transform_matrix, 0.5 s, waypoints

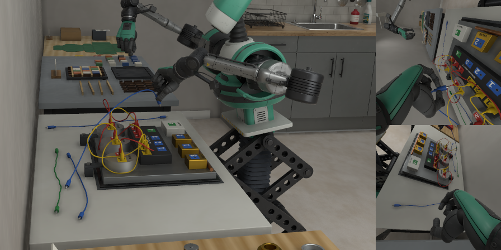R 399 -371 267, -14 -16 -98, 36 91 -20, 12, tips 18 28 107, 18 66 108, 6 44 75, -10 40 66, -21 39 60. L 415 209 222, 65 -9 -76, 10 99 -2, 1, tips 18 -34 106, 21 -56 108, 7 -45 63, -10 -43 56, -22 -42 51. Base. Camera 766 1971 680, -24 -93 -29, -97 24 4
right matrix: -0.924 0.358 -0.136 0.399 0.377 0.913 -0.157 -0.371 0.068 -0.196 -0.978 0.267; gripper: 0.012; thumb: 0.018 0.028 0.107; index: 0.018 0.066 0.108; middle: 0.006 0.044 0.075; ring: -0.010 0.040 0.066; little: -0.021 0.039 0.060
left matrix: -0.756 0.104 0.647 0.415 0.063 0.994 -0.087 0.209 -0.652 -0.025 -0.758 0.222; gripper: 0.001; thumb: 0.018 -0.034 0.106; index: 0.021 -0.056 0.108; middle: 0.007 -0.045 0.063; ring: -0.010 -0.043 0.056; little: -0.022 -0.042 0.051
base: 0.000 0.000 0.000

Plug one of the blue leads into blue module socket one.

right matrix: -0.924 0.358 -0.136 0.400 0.377 0.913 -0.157 -0.371 0.068 -0.197 -0.978 0.266; index: 0.017 0.066 0.108; ring: -0.010 0.040 0.067; little: -0.021 0.040 0.059
left matrix: -0.578 0.353 0.736 0.398 0.191 0.935 -0.299 0.243 -0.793 -0.032 -0.608 0.132; gripper: 0.000; thumb: 0.020 -0.042 0.103; index: 0.020 -0.048 0.104; ring: -0.010 -0.042 0.057
